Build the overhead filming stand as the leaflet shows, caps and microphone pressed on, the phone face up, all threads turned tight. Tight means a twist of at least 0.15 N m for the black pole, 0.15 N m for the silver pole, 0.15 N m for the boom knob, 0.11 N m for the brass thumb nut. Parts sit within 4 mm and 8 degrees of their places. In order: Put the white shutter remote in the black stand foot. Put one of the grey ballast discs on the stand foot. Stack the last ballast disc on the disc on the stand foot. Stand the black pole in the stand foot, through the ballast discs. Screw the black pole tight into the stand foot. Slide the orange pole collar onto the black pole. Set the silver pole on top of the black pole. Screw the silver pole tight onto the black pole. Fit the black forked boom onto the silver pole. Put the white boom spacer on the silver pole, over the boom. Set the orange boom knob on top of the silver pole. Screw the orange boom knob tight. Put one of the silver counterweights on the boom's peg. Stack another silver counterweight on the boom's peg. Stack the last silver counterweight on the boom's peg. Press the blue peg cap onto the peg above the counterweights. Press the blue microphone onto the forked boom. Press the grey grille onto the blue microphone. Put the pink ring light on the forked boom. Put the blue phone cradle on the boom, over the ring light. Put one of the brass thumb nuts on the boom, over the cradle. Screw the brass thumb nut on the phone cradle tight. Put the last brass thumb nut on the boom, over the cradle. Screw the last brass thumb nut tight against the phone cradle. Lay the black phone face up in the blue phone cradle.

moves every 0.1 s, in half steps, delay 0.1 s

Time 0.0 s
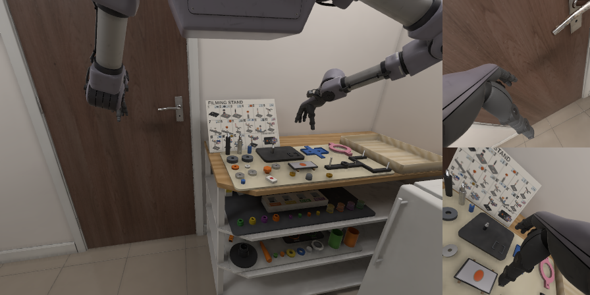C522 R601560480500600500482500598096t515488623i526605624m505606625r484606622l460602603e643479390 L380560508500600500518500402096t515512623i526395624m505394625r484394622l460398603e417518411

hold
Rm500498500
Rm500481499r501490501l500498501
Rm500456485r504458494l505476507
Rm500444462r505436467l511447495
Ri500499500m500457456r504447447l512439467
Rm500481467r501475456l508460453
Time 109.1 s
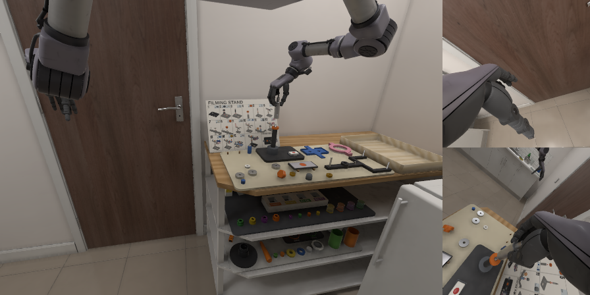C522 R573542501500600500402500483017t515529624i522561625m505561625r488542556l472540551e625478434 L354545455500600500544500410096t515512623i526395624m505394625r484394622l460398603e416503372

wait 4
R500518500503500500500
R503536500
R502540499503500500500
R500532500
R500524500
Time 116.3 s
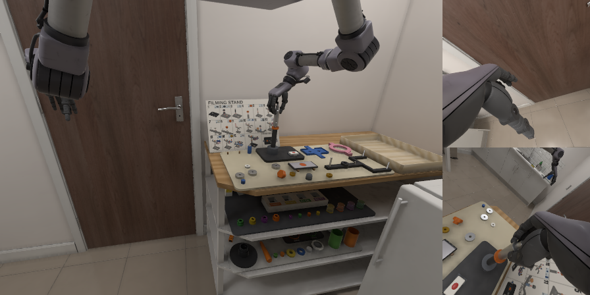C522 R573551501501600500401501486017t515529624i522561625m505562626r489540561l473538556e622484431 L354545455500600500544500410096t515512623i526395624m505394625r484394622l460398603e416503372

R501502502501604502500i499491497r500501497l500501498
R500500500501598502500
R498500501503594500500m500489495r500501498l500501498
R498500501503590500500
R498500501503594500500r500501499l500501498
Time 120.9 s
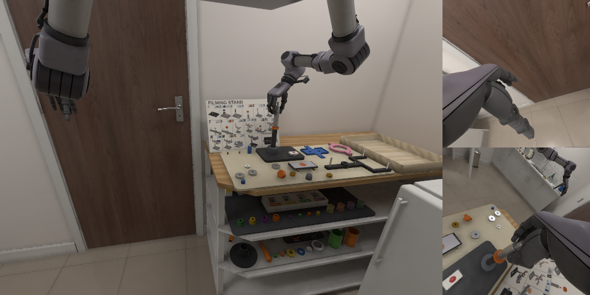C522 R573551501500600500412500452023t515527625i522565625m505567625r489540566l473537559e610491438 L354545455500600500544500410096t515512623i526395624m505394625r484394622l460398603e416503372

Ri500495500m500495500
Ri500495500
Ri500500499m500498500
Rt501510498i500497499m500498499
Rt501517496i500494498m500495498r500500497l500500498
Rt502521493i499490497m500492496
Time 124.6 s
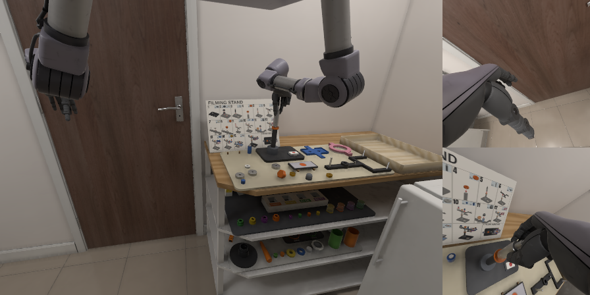C522 R573552502501600499545500589022t515527625i522564626m505564625r488543556l472540551e593511404 L354545455500600500544500410096t515512623i526395624m505394625r484394622l460398603e416503372

R499498498500382503500t500499499r500499505l500499504
R497498500500386503500r500499505l500499505
R499498498500396503500t500502500i500499500r500499505l500499504
R502498499500402503500r500498504l500499504
R503498500498406501500r500499503
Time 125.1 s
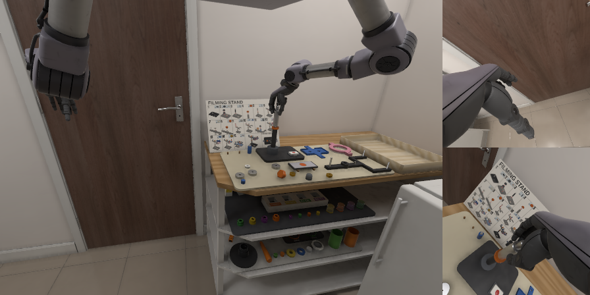C522 R573552501501600500447501585029t515524624i522569626m505568625r488542563l473538557e625487411 L354545455500600500544500410096t515512623i526395624m505394625r484394622l460398603e416503372

R501498502498408501500r500499502
R498498501500408503500
R500498500500398503500
R499496498498390501500
R497496500498392501500
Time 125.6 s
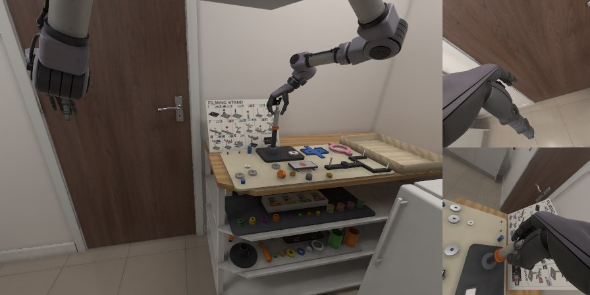C522 R574552501501600501400501505028t515525624i522568626m505568625r489540566l473538559e622484431 L354545455500600500544500410096t515512623i526395624m505394625r484394622l460398603e417503372

R497498500498404501500
R497498500498440501500
hold
hold
hold
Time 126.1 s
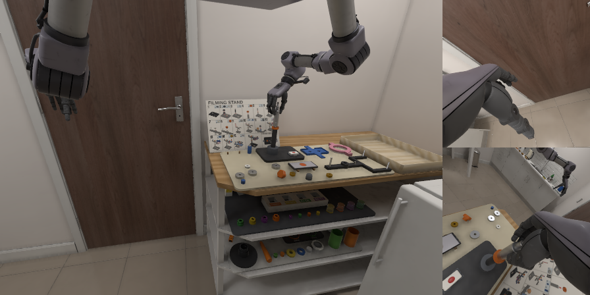C522 R573552501500600501413500452028t515525624i522568626m505568625r489540566l473538559e610491438 L354545455500600500544500410096t515512623i526395624m505394625r484394622l460398603e417503372

R500500500t500501500i500497500m500499500
Rt500505500i499494500m500495500
Ri499494499
Ri499493499m500495500
Rt500499500i499494500m500495500
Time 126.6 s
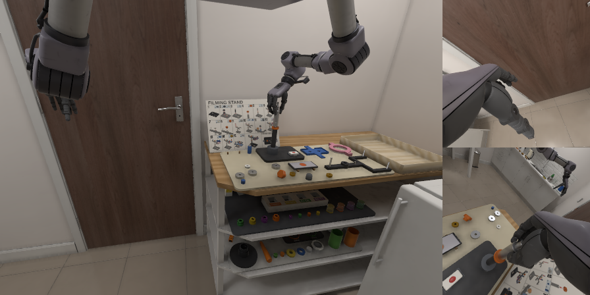C522 R573552501500600500412500452020t515528625i522562625m505564625r489540566l473538559e610491438 L354545455500600500544500410096t515512623i526395624m505394625r484394622l460398603e416503372

Ri500499500m500495500
Rt500506499i500498499m500499499
Rt501515497i500496498m500497498r500500498l500500498
Rt502520495i499493498m500495497r500500497
Rt501514496i499494498m500495498l500500497
R500500500500506500500t501514496i499492498m500493498r500500497
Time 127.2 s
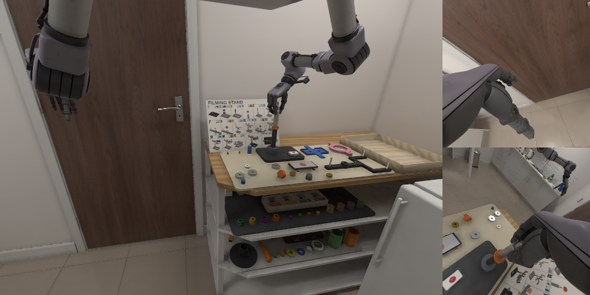C522 R573552501500600500412500452018t515529625i522562626m505562625r489540565l473538558e610491438 L354545455500600500544500410096t515512623i526395624m505394625r484394622l460398603e416503372

R500500500500538500500r500500497l500500498
R498500501500576500500l500500498
R500502500500602500500t502515496i499492497r500500497l500500498
R501502502500608500500t503517495i499491497m500492497l500500498
R501502502502604499500t503518494i499490496m500491496r500501497l500501498
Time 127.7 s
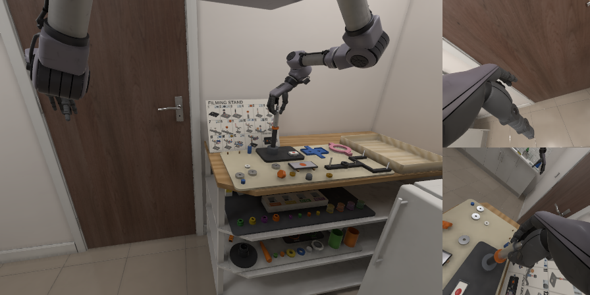C522 R573552501501600500400501506017t514529624i522561626m505562626r489540560l473538555e625481428 L354545455500600500544500410096t515512623i526395624m505394625r484394622l460398603e416503372

R500502500503598500500t503519494r500501497l500501498
R498500501504590502500i499489496l500501498
R498500501501590502500r500501498l500501498
R498500501501594502500
R500500503503600500500
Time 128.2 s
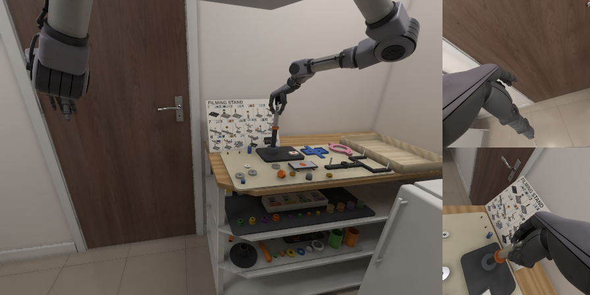C522 R573552501500600499440501580017t514530624i522561625m505562625r488542556l472539552e626486412 L354545455500600500544500410096t515512623i526395624m505394625r484394622l460398603e416503372

R500500503502610499500
R501500502500614497500
R503500503500616497500
R503500503500618497500
R503500500500614497500
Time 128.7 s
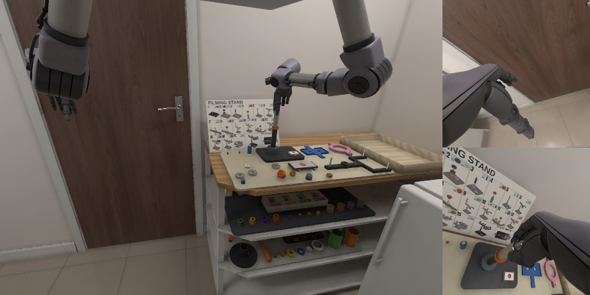C522 R573552502499600500536501593017t515530624i522561625m505562625r488542556l472539551e594511404 L354545455500600500544500410096t515512623i526395624m505394625r484394622l460398603e416503372

R503500500500606497500
R503500500500596497500
R500498500497558497500t503517495i499491497m500492497r500501500l500501500
R500498500497524497500t503519494i499490497m500492496
Rt503513496i499492498m500494497
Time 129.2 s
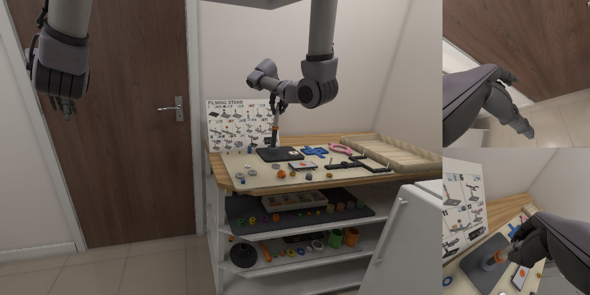C522 R573552502500600500590500543017t515530624i522561625m505562625r488542556l472540551e574515413 L354545455500600500544500410096t515512623i526395624m505394625r484394622l460398603e417503372

hold
Rt502511497i499494498m500495498
Rt500504499i500498499m500498499
R500500500500492500500t499500500i500501500m500501500
R500500500500460500500
R500500500500424500500t500499500i500501500m500501500
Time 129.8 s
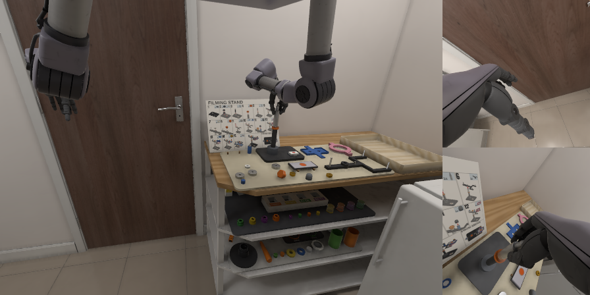C522 R573552502500600500590500545019t515528624i522562625m505562625r488543556l472540551e575515413 L354545455500600500544500410096t515512623i526395624m505394625r484394622l460398603e416503372

R500500497500400500500i500501500
R500500497500390500500t500498500i500503500m500503500
R499498498501388502500t500496500i500504500m500504500
R499498498500382503500t500496500
R499500498500386503500t500499500i500503500m500503500r500499503l500499503
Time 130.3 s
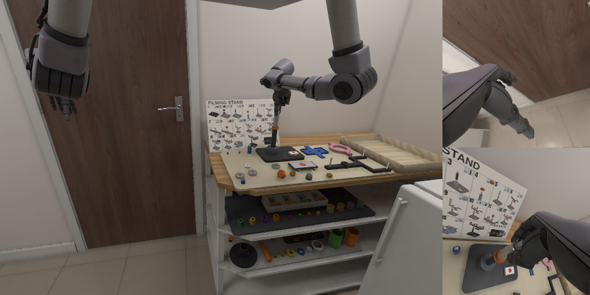C522 R573552502501600500515500599026t515525625i522566626m505566625r488543556l472540551e608503403 L354545455500600500544500410096t515512623i526395624m505394625r484394622l460398603e416503372

R499500498500384503500r500498506l501498505
R499498498500394503500t500502500r500497507l501498506
R502498499500402503500r500498506l500499505
R503500500498410501500r500499504l500499503
R503498500500412500500r500500503l500500502
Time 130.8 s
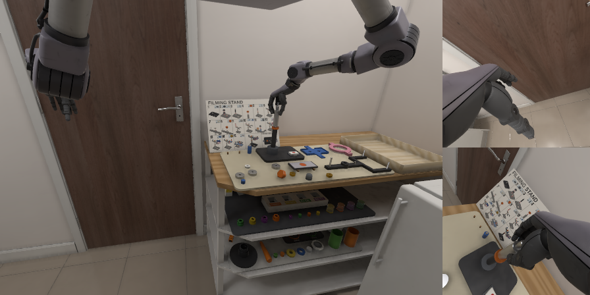C522 R573552501501600500433501574028t515525625i522568626m505568625r489540563l473538557e628483415 L354545455500600500544500410096t515512623i526395624m505394625r484394622l460398603e416503372

R500498500498408501500
R500498500498398501500l500500501
R497496500498392501500
R499496498498392501500
R499498498497404503500
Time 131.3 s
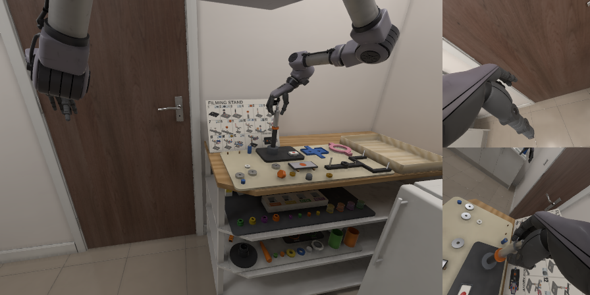C522 R573552501501600501401501486028t515525625i522568626m505569625r489540566l473538559e617487433 L354545455500600500544500410096t515512623i526395624m505394625r484394622l460398603e417503372

R500498500497438503500
R498498501497476500500
R502500499
hold
Rt500503500i500497500m500498500
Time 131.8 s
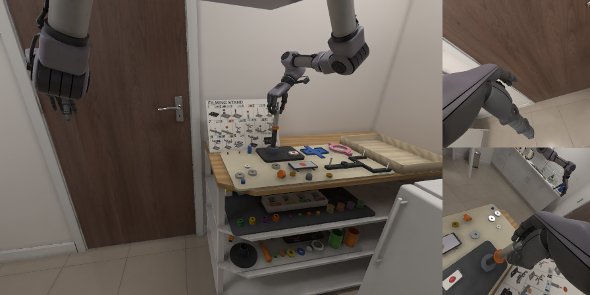C522 R573552501500600500413500451028t515525625i522568626m505569625r489540566l473538560e609491438 L354545455500600500544500410096t515512623i526395624m505394625r484394622l460398603e417503372

Rt500506500i499494500m500495500
Rm500495500
Rt500501500i499494500m500495500
Ri499494500m500495500
Rt500503499i500498499m500499499
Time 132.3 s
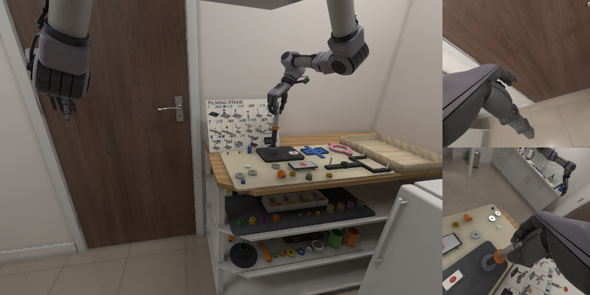C522 R573552501500600500413500452020t515527625i522562626m505563626r489540566l473538560e609491438 L354545455500600500544500410096t515512623i526395624m505394625r484394622l460398603e416503372

Rt501511497i500496498m500498498r500500499l500500499
Rt502518495i500494497m500495497r500500497l500500497
R500500500500506500500t502522493i499490497m500492497
R500500500500538500500r500500497
R498500501500576500500t502520494r500500497l500500498
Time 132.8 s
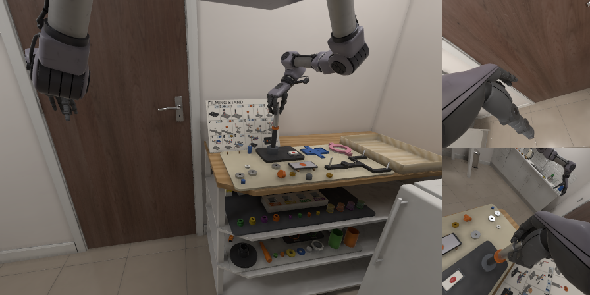C522 R573552501500600500410500456017t515529624i522561625m505562625r489540563l473538557e612490437 L354545455500600500544500410096t515512623i526395624m505394625r484394622l460398603e416503372

R500500500502602499500l500500498
R500502500502612499500r500500497l500500498
R498502501501602502500m500492497r500501497l500500498
R498500501501596502500
R498500501503592500500r500501498l500501498
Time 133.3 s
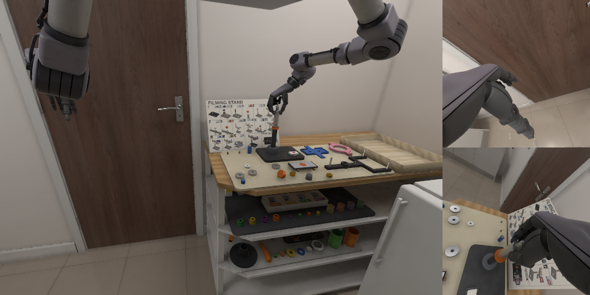C522 R573552501501600499406501535017t514530624i522562626m505563625r489540559l473538554e628479425 L354545455500600500544500410096t515512623i526395624m505394625r484394622l460398603e416503372

R498500501503594500500
R498500501503596500500t504519494r500501498l500501498
R500500503503606500500
R500500503502612499500
R501500502500614497500r500501499l500501499
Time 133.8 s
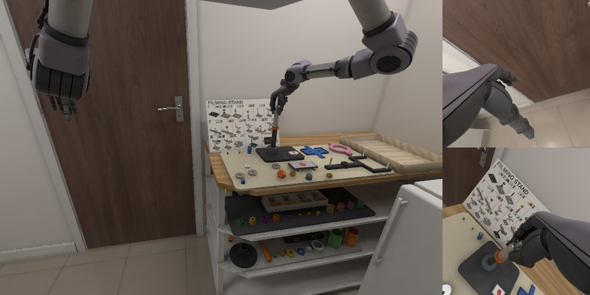C522 R573552501499600500477500597017t514530624i522562626m505563625r488542556l473539552e615497405 L354545455500600500544500410096t515512623i526395624m505394625r484394622l460398603e416503372

R501500502500614497500
R501500502500616497500
R501500502500612497500
R501500502499606498500
R501500502497592497500
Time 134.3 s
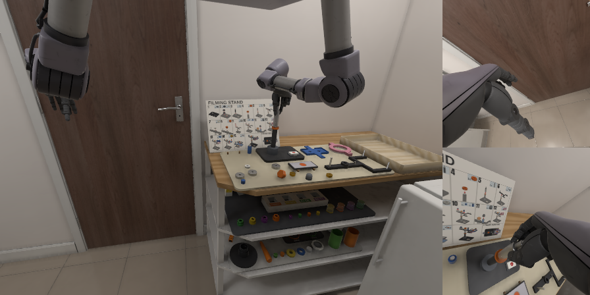C522 R573552502499600501564500577017t515530624i522562626m505562625r488543555l472540551e586513405 L354545455500600500544500410096t515512623i526395624m505394625r484394622l460398603e417503372

R500500500497554497500
R500500500497522497500
R502500499
Rt502513496i499492497m500495498l500501500
R502500499500500500500
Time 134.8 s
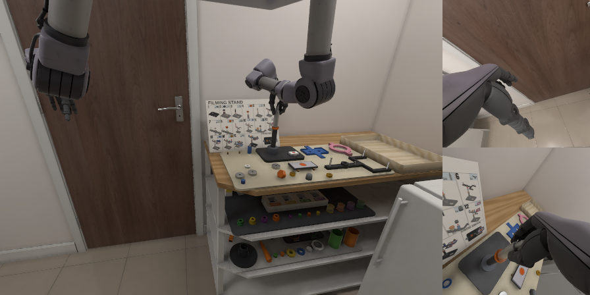C522 R573552502500600500590500543017t515530624i522562625m505562625r488543555l472540551e574515413 L354545455500600500544500410096t515512623i526395624m505394625r484394622l460398603e417503372

hold
Rt501507499i500496499m500498499
R500500500500498500500t500501500i500500501m500500501l500499500
R500500500500474500500t500499500i500501500m500501500
R500500500500438500500i500501500
R500502497500408500500m500501499
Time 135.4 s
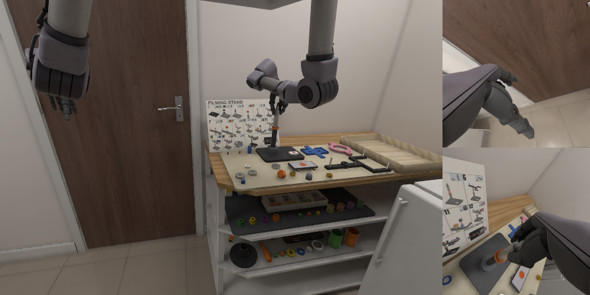C522 R573552502500600500584500554020t515528625i522563626m505564626r488543555l472540551e576515412 L354545455500600500544500410096t515512623i526395624m505394625r484394622l460398603e416503372

R500500497500394500500t500499500i500502500m500502500
R500498500500388500500t500496500i500505500m500505500r500500501l500500501
R498498501500384500500i501506499m500504500r500499505l500499504
R499498498500386503500i500504500r500499506l501498505
R497500497500386503500t500501500i500501500r500499505l501498506
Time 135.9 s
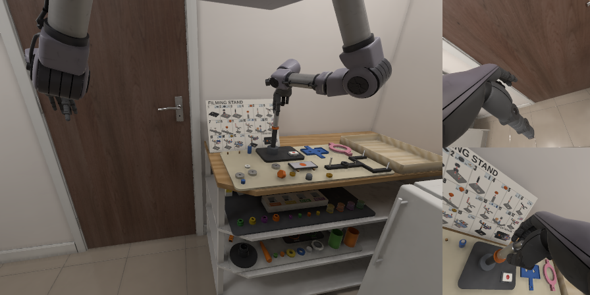C522 R573552502501600500502500600029t515524625i522568625m505568625r488542558l473539553e605505403 L354545455500600500544500410096t515512623i526395624m505394625r484394622l460398603e416503372

R500498497500390503500r500499505l500499505
R500498500500400503500r500499504
R501498502498406501500r500499504
R501500502498410501500l500500501
R503498500498410501500
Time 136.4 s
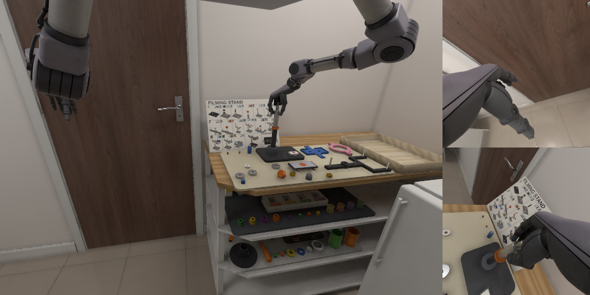C522 R573552501501600500421501561028t515525625i522568626m505568625r489540565l473538559e628481417 L354545455500600500544500410096t515512623i526395624m505394625r484394622l460398603e416503372

R502498499498402501500
R499496498498394501500
R497498500498390504500
R498498501497396503500
R497498500498422501500
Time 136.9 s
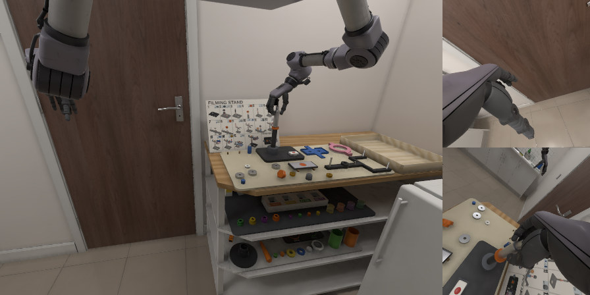C522 R573552501500600501403500475028t515525625i522568626m505568625r489540566l473537560e619486432 L354545455500600500544500410096t515512623i526395624m505394625r484394622l460398603e417503372

R497498500497462500500
hold
R500500500
Rt500501500i500499500
Rt500505500i500495500m500497500
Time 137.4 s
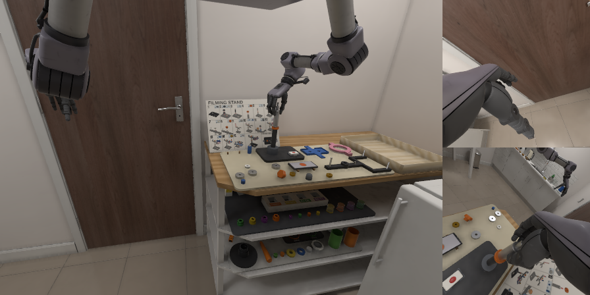C522 R573552501500600500413500451028t515526625i522568626m505568625r489540566l473537560e609492438 L354545455500600500544500410096t515512623i526395624m505394625r484394622l460398603e417503372

Rt500506500i499494500m500496500
Rt500503500i499494500m500496501
Rt500500499i499494499m500495500
Rm500495500
Ri500499500m500494500
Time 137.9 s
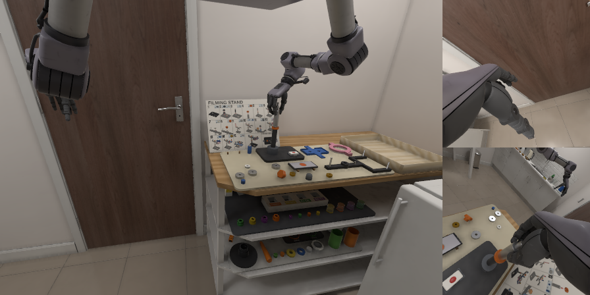C522 R573552501500600500413500451020t515527625i522562626m505563626r489540566l473537560e609492439 L354545455500600500544500410096t515512623i526395624m505394625r484394622l460398603e416503372

Rt501506499i500498499m500499499
Rt501513497i500495498m500497498r500500498l500500498
Rt501516496i499493498m500495497r500500497
Rl500500497
R500498500500526500500t501513497r500500497
R500500500502564499500r500500497l500500498
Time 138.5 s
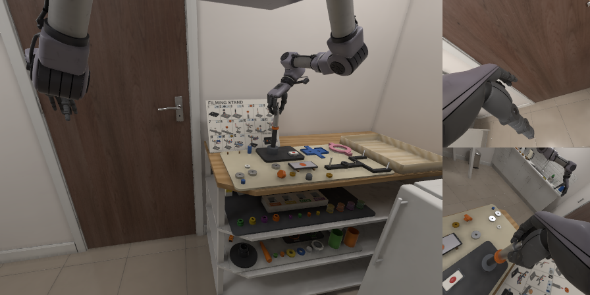C522 R573552501500600500410500457018t515528624i522561625m505562625r489540563l473538557e611491437 L354545455500600500544500410096t515512623i526395624m505394625r484394622l460398603e416503372

R500500500502594499500l500500498
R500500500502608499500t502515496i499492497m500493497r500500497l500500498
R501502502501608502500t503517495i499491497m500492497l500500498
R501500502501598502500t503518494i499490496m500491496r500501497l500501498
R500500500503592500500l500501498
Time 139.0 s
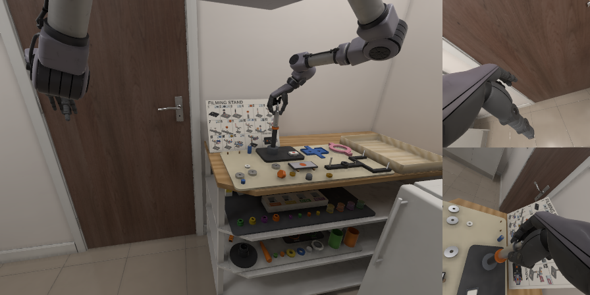C522 R573552501501600499407501536017t514529624i522561625m505562625r489540559l473538554e627480426 L354545455500600500544500410096t515512623i526395624m505394625r484394622l460398603e416503372

R498500501503594500500r500501498l500501498
R498500501503594500500r500501498
R498500501503602500500
R500500503503610500500i499490497r500501499l500501499
R501500502502614499500
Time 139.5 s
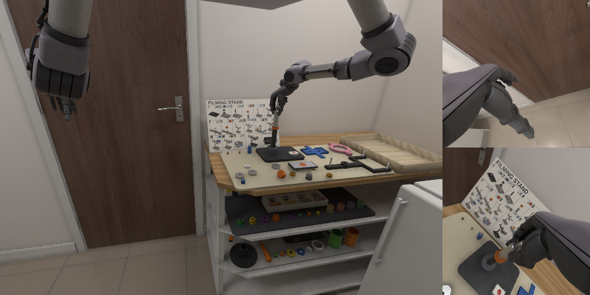C522 R573552501499600500479500598017t514529624i522561625m505562625r488542556l473539552e617496406 L354545455500600500544500410096t515512623i526395624m505394625r484394622l460398603e417503372

R501498502500614497500
R501500502500616497500
R501500502500618497500
R503500500500612497500
R502498499499604498500
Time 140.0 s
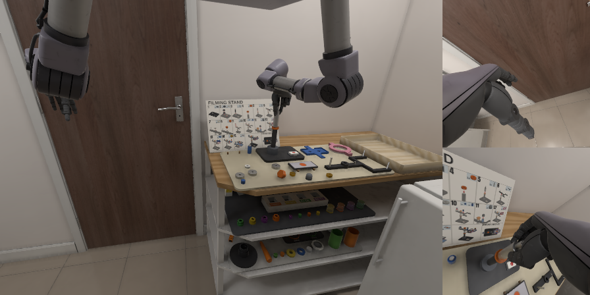C522 R573552502499600500565500576017t514529624i522561625m505562625r488543556l472540551e589512405 L354545455500600500544500410096t515512623i526395624m505394625r484394622l460398603e417503372

R500498500499574498500
hold
R499498498499508498500
Rt503514496i499492497m500493497l500501500
Rt503511498i499493498m500495498
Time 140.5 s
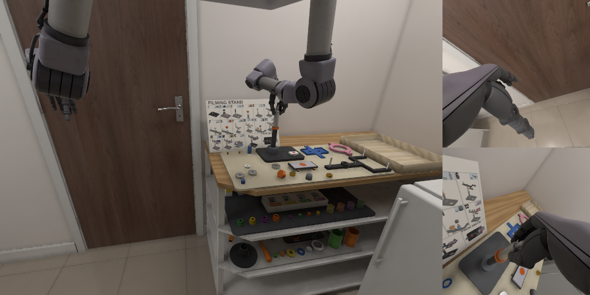C522 R573552502500600500591500542017t514529624i522561625m505562625r488543556l472540551e574515413 L354545455500600500544500410096t515512623i526395624m505394625r484394622l460398603e417503372

Rt501505499i500497499m500498499
R500498500500496500500t499500500i500499500m500499500l500499500
R500500500500470500500t499500500i500501500m500501500
R500500500500434500500t500499500
R499500498500408500500i500501500
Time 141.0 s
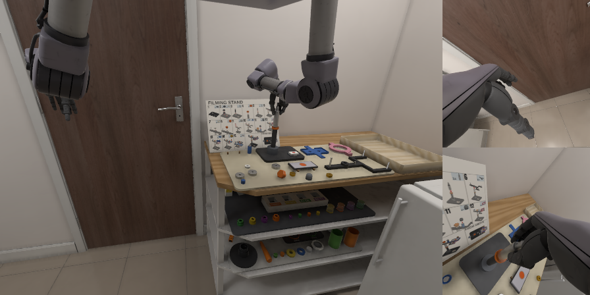C522 R573552502500600500578500562021t514527624i522563626m505564625r488543556l472539551e579515409 L354545455500600500544500410096t515512623i526395624m505394625r484394622l460398603e416503372

R500500497500394500500t500498499i500502499m500502499
R500500497500386500500t500496499i500503499m500504499
R499498498501386502500i500503500m500504500
R499498498500384503500t500498500i500503500r500499502l500500501
R499498498500384503500t500501501i500503501r500499505l500499504
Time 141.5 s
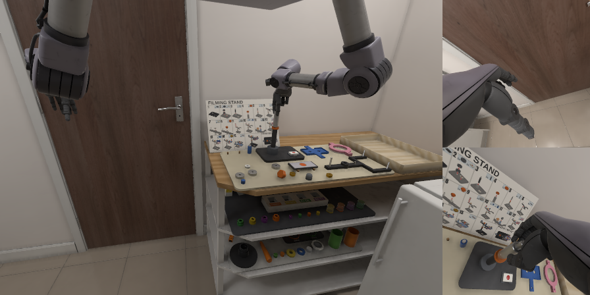C522 R572552501501600500499500600028t514524624i522566625m505567625r488543556l472539551e605505403 L354545455500600500544500410096t515512623i526395624m505394625r484394622l460398603e416503372

R502498499500394503500i500502500r500499506l500499505
R502498499500402503500r500499505l500499505
R502500499498406501500r500499505l500499505
R503500500498408501500r500499504
R503500500498410501500t501500500
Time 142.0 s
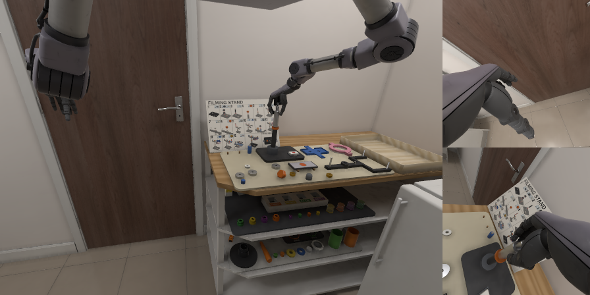C522 R573552501501600500420501560028t514525625i522568625m505568625r489540563l473538558e628481417 L354545455500600500544500410096t515512623i526395624m505394625r484394622l460398603e416503372

R501498502498402501500r500500502
R500498500498392501500
R499496498498390501500
R499496498498396501500
R500498500498428501500
